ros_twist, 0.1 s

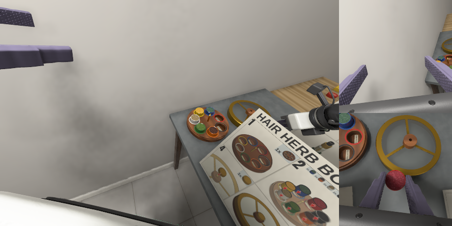R 525 -342 104, 47 15 -87, 31 -95 0, 42. L 361 293 449, 88 -38 -29, -45 -85 -25, 128. Base. Camera 148 14 518, 66 12 -74, 18 -98 0

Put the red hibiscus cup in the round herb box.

right_twist: {linear: {x: 0.108, y: 0.246, z: -0.003}, angular: {x: 0.02, y: 0.05, z: 1.07}}
right_gripper: {position: 0.032}
left_twist: {linear: {x: 0.000, y: 0.000, z: 0.000}, angular: {x: 0.00, y: 0.00, z: 0.00}}
left_gripper: {position: 0.128}
cmd_vel: {linear: {x: 0.000, y: 0.000}, angular: {z: 0.00}}
